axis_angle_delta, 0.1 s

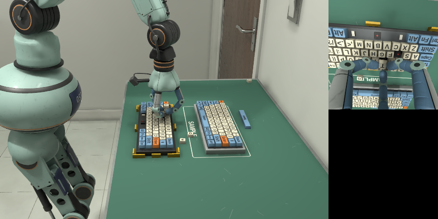R 411 -214 47, 0 0 -100, 43 90 0, 17, tips 0 -19 133, 14 9 133, -12 7 132. Base. Camera 380 -1203 540, 3 90 -43, 100 -3 0

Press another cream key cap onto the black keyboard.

position: 0.0 0.2 -0.1; rotation: -0.01 -0.22 0.98 2.3; gripper: 1.4; thumb: 0.0 0.1 -0.1; index: -0.1 -0.2 -0.1; middle: -0.1 0.0 0.0
base: 0.0 0.0 0.0
